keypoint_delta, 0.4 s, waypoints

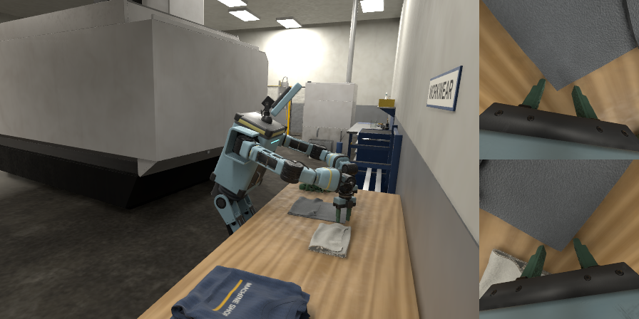R 559 626 1514, 0 100 0, 93 0 37, 54. L 665 622 1766, 1 100 1, -35 0 94, 53. Base. Camera 1449, 0 20 98, 100 -2 0

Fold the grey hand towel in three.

R499514500501499500501499500 L500514500500501499500500499 B499500500
